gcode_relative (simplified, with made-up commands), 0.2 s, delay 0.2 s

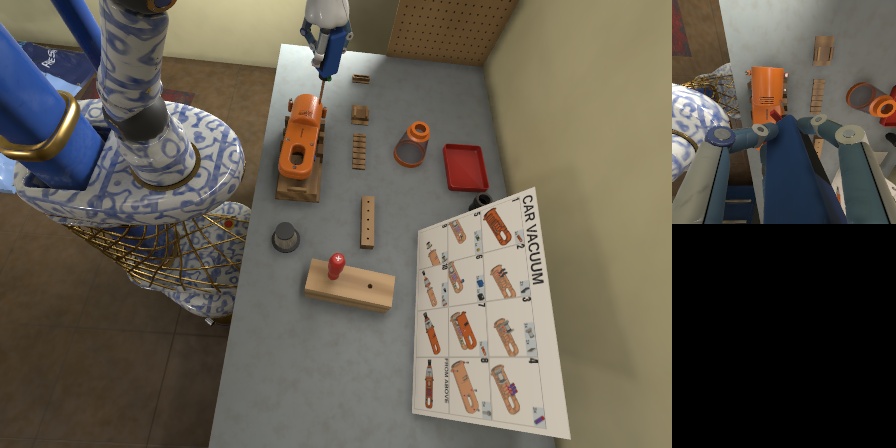R 422 190 1049, 1 -2 -100, 86 -50 2, 28, tips 0 -16 142, 22 12 144, -25 -8 140. Base. Camera 432 -481 1582, 6 44 -90, 100 5 8

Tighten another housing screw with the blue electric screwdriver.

G91 G1 X-16.3 Y-27.8 Z-1.5 A-0.3 B-2.3 C12.5 S13.1
M100 (index) 0.5 -1.1 -0.3
M100 (middle) 0.9 0.3 -0.2
